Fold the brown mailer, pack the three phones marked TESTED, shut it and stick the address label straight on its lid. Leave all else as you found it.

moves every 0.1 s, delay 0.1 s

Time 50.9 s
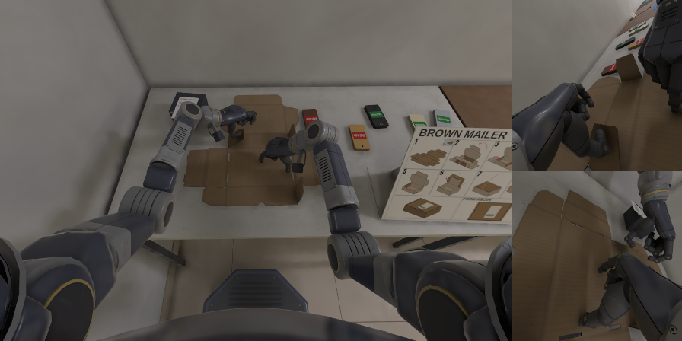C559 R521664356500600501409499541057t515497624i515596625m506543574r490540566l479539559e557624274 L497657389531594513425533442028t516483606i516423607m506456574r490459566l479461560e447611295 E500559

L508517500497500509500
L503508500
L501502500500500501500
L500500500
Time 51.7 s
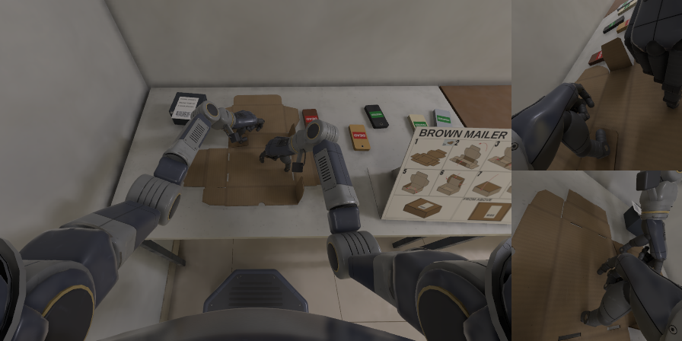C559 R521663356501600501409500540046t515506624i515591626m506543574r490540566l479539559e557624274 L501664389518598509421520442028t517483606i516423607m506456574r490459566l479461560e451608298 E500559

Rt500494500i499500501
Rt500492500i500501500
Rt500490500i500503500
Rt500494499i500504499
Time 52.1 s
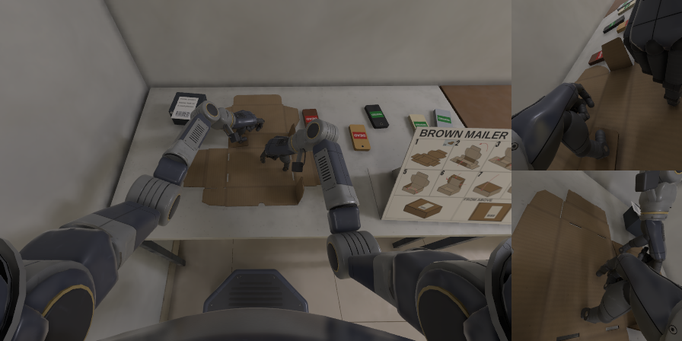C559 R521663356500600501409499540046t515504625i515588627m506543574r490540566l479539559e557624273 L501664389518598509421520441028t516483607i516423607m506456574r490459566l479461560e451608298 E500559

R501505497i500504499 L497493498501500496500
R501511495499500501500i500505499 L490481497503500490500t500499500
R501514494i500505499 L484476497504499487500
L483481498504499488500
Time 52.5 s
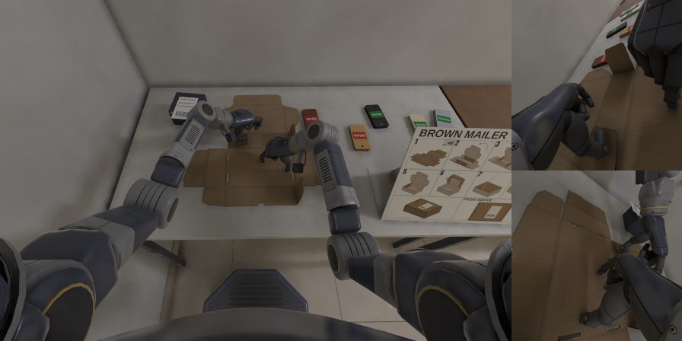C559 R521664356499600501409498541054t514498624i515592626m506543574r490540566l479539559e557624273 L499660389525596511423526442028t516483607i516423607m506456574r490459566l479461560e449610296 E500559

L484486499504500490500
L485488500503500490500
Rt503501501 L485486500502499492500
L483482500
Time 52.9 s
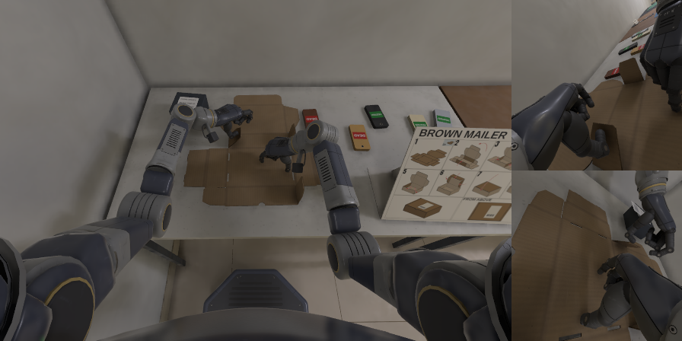C559 R521664356500600501409499541055t514499624i515594625m506543574r490540566l479539559e557624274 L492652389541590517429542443027t516482607i516423607m506456574r490459566l479461560e446613292 E500559

L482478500
L482478500
Rt503500501 L482483490500500502500
Ri500502500 L480490473500500506500
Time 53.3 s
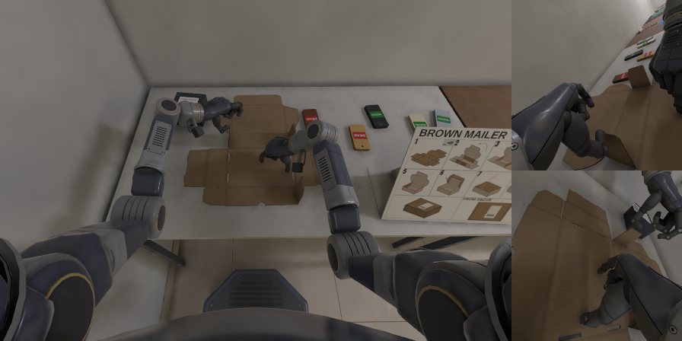C559 R521664356500600501409500541054t514499624i515594625m506543574r490540566l479539559e557624274 L484644388543588518431545443027t516482607i516423607m506456574r490459566l479461560e442613291 E500559

Rt503501501i500502500 L479496461500500509500
R502514494 L479498457499500510500
Rt504500500 L478498457499500510500
L478498457499500510500
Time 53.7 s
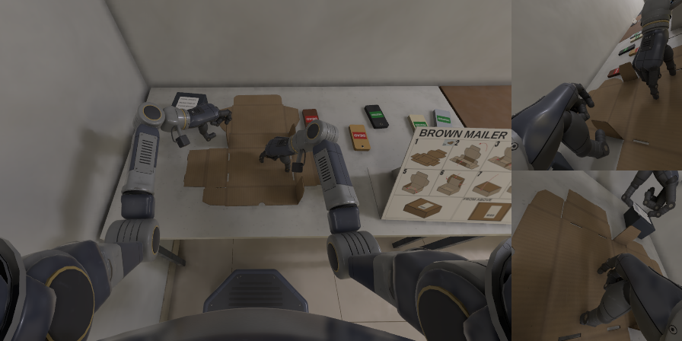C559 R521664356500600501409500541055t514499625i515595625m506543574r490540566l479539559e557624274 L475641374533593518427537443027t516482607i516423607m506456574r490459566l479461560e440621278 E500559

L479500456499499510500
L481505456499499510500
Rt505501500 L486513457500500511500
L493523459500500511500
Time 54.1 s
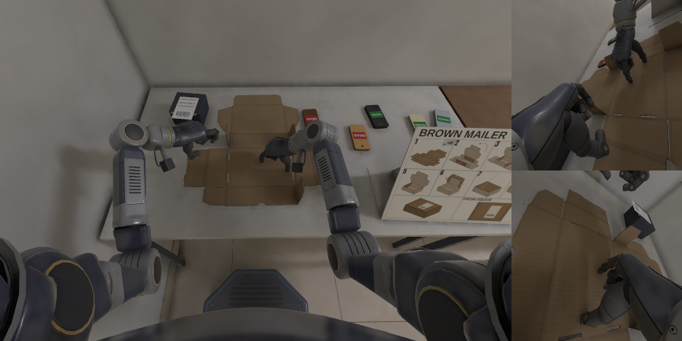C559 R521664356500600501409500541055t514499624i515595625m506543574r490540566l479539559e557624274 L464641354518597518423526442027t516482607i516423607m506456574r490459566l479461560e442626262 E500559

Ri501501500 L500532465499500510500
L503538473499500510500
Rt506500501 L504539482499500509500
L503535490500500508500
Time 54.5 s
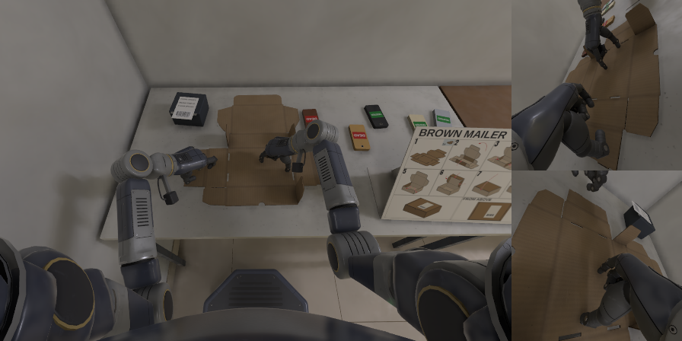C559 R521664357500600501409500540055t514499624i515595625m506543574r490540566l479539559e557624274 L462654339503598518420514441027t516482607i516423607m506456574r490459566l479461560e451629246 E500559

L502528496500500505500
L502520499
Ri500500501 L502512500500500501500
L503507500
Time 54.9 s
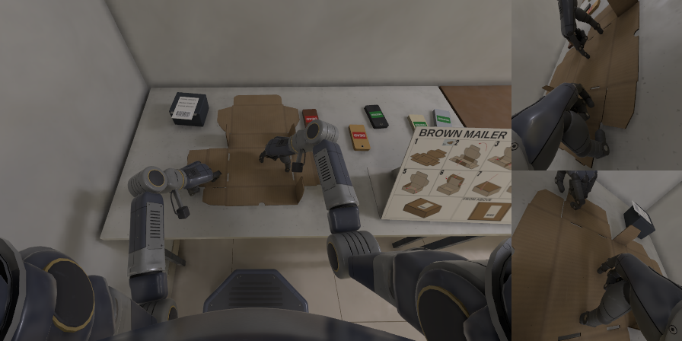C559 R521664357500600501409500541055t515499625i515595625m506543574r490540566l479539559e557624274 L462667337496598518420507441027t516482607i516423607m506456574r490459566l479461560e454628240 E500559

Rt506500500 L504504500
Ri500500499 L506501500
L507501500t501501500i500500501
L506501500
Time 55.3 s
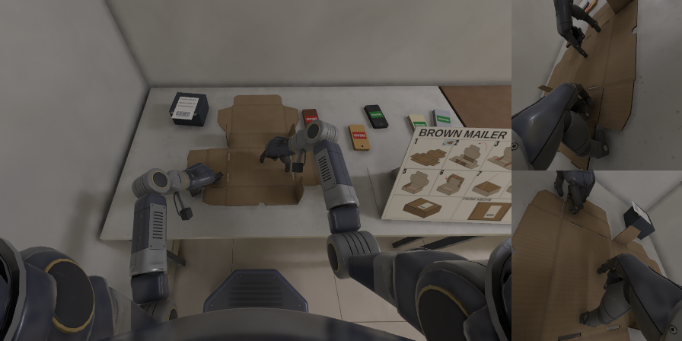C559 R521664357500600501408499540055t514499624i515595626m506543574r490540566l479539559e557624274 L464668337495598518420507441027t515482607i516424607m506456574r490459566l479461560e454628240 E500559

L504500500
L503498499500500499500
Rt507501501 L503495499500500498500i500498501
L503491499501500496500i500499500
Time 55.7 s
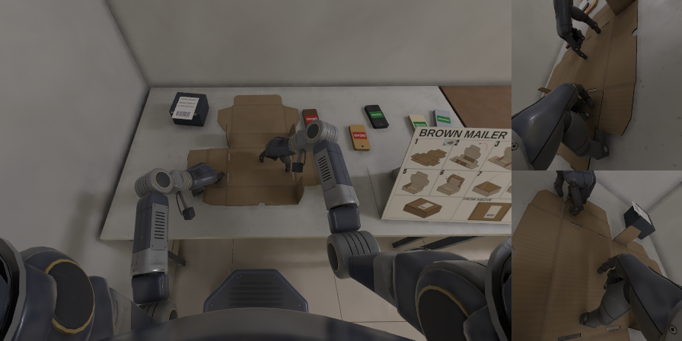C559 R521664357500600501408500540055t514498624i515595625m506543574r490540566l479539559e557624274 L465668337496598519420507441028t515484607i516424608m506456574r490459566l479461560e455628240 E500559

L503488499502500493500
L503486499503500491500t503498499
L505485499504500489500
Ri499500500 L507483499504499487500
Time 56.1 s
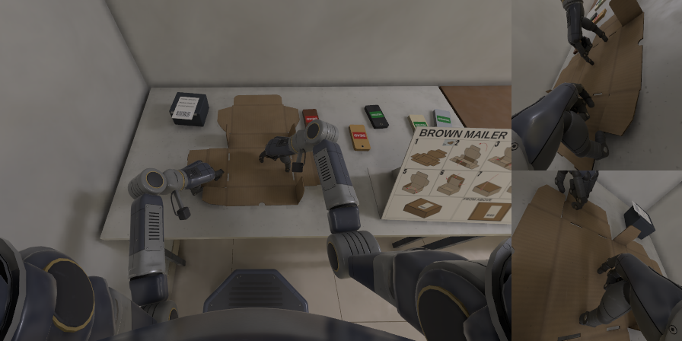C559 R521664357500600501408500540055t515499625i515595625m506543574r490540566l479539559e558624274 L466663337504598521421516441029t515484607i516423608m506456574r490459566l479461560e455628239 E500559

L507486499503499489500t503498499
L506493499502500494500
L505498500t504498499
Rt508502500
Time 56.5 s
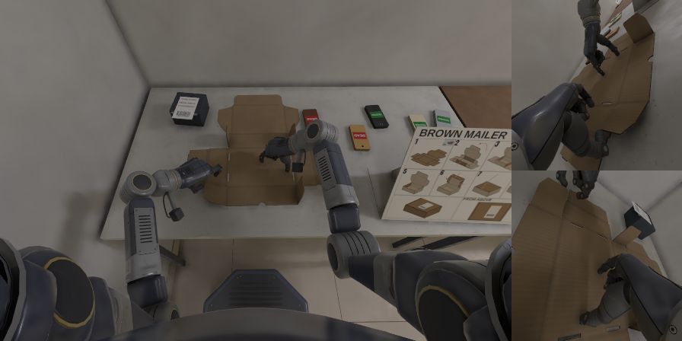C559 R521664357500600501408500540055t514498625i515594625m506543574r490540566l479539559e558624274 L467658337518595526424530442028t515483606i516423608m506456574r490459566l479461560e456628239 E500559

hold
hold
hold
Ri500500501 L507494499501500494500
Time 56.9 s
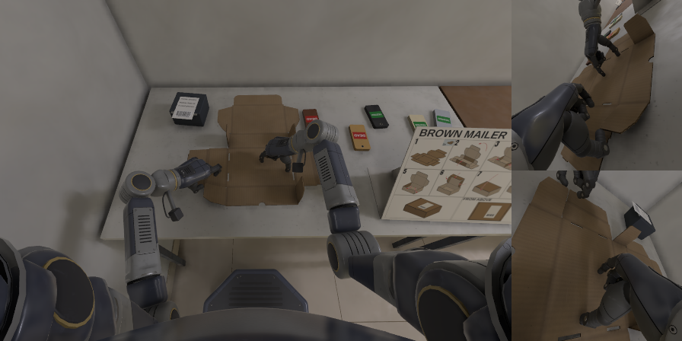C559 R521664357500600501408500540055t514498624i515595625m506543574r490540566l479539559e558624274 L467658337518595526424530442027t516482606i516423608m506456574r490459566l479461560e456628239 E500559

L510487498503499489500
L512486498503499486500t504500500
Rt508502501 L511489499502500488500t503501500
L500497499500501498500
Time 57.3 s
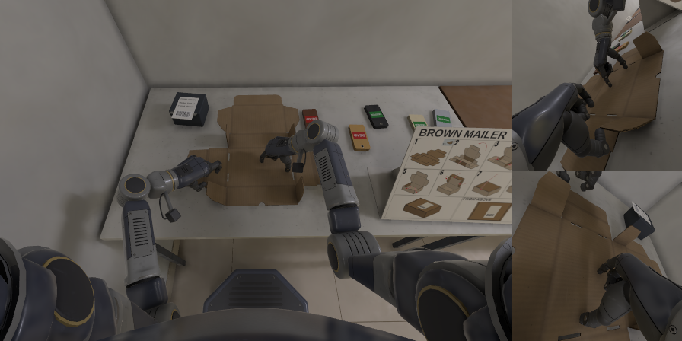C559 R521664357500600501408499540055t515499624i515595626m506543574r490540566l479539559e557624274 L470652337532590530430544443026t516481606i516423608m506456574r490459566l479461560e457628238 E500559

Ri500499499 L488508499498500509500t503502501
L483525500498499513500t500502501
L485538500497500511500t498501500
Rt508502501 L496530500498500506500t497500500
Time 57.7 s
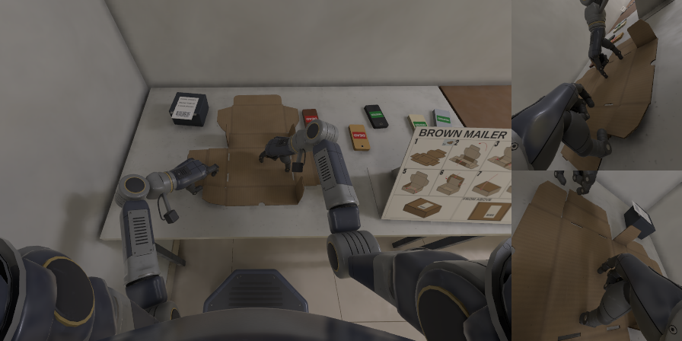C559 R521664357500600501408500540055t515499624i515595625m506543574r490540566l479539559e557624274 L465660336521594527426534442028t519483607i516423608m506456574r490459566l479461560e457628238 E500559

L506512500
L510500500
L508493500
L507485500501500496500
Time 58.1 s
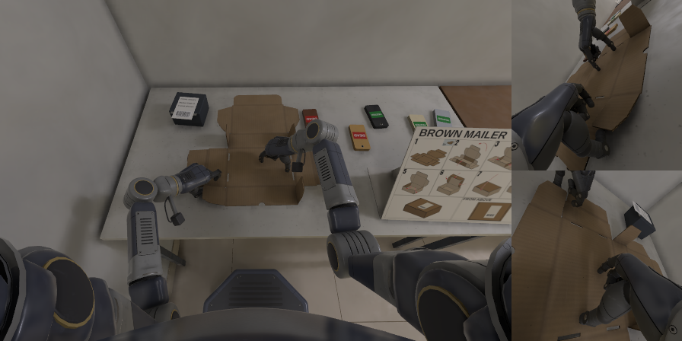C559 R521664357501600501408500540055t515499625i515595625m506543574r490540566l479539559e557624274 L466664336518595526425531442028t516483607i516423608m506456574r490459566l479461560e457628238 E500559

L507479499503500491500
Rt509502500 L509475500504500487500
L513476500502500486500
Rt508502500i499498501 L517479501499502489500
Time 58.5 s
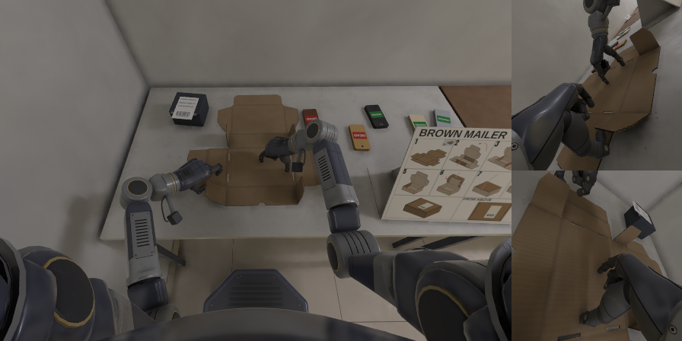C559 R521664357501600501408500540055t515499625i515595625m506543574r490540566l479539559e557624274 L470655336532590530430544443028t516483607i516423608m506456574r490459566l479461560e457628237 E500559

L522483501496504493500
L526490501494504494500
L528497502493504495500
L529502502495503497500
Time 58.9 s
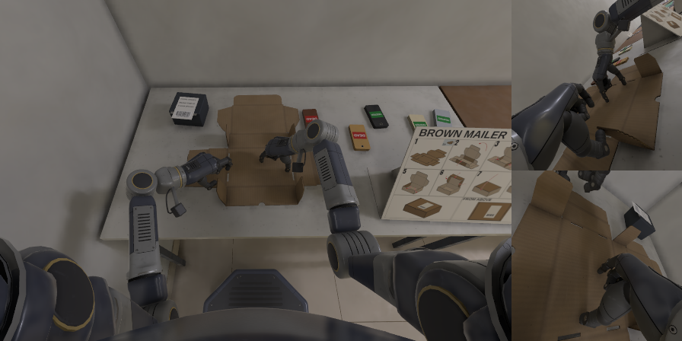C559 R521664357500600501408500540055t515499624i515595626m506543574r490540566l479539559e557624274 L481649337543587522433548443028t516483607i516423608m506456574r490459566l479461560e455628239 E500559

Ri500498500 L530505501
L529509501498501504500
L529513500497501509500
L527518501496500513500
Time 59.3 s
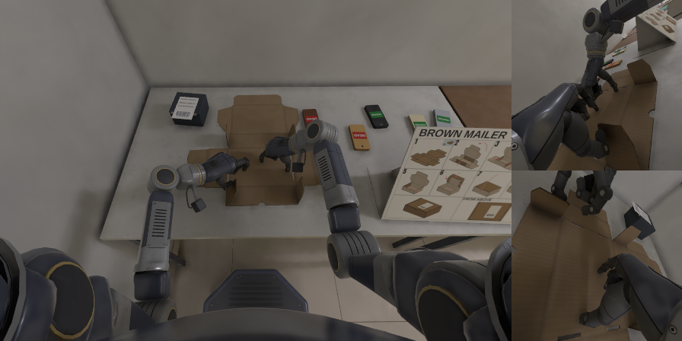C559 R521664357500600501408500540055t515499624i515595625m506543574r490540566l479539559e557624274 L493652337542589516430543443028t516483607i516423608m506456574r490459566l479461560e453629241 E500559

L524522501495500515500
L518522501496501515500
Ri500497501 L512520500497500512500
Rt508503501 L506512500498500507500
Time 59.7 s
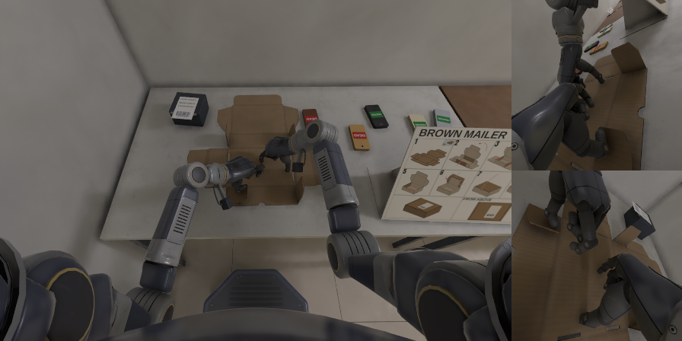C559 R521664357500600501408500540055t515499624i515595625m506543574r490540566l479539559e557624274 L501662337522597510422523442028t516483607i516423608m506456574r490459566l479461560e450629245 E500559

Ri499497500 L501502500500500501500
L494488499502500493500
L487478499504499487500
L484478499505499487500
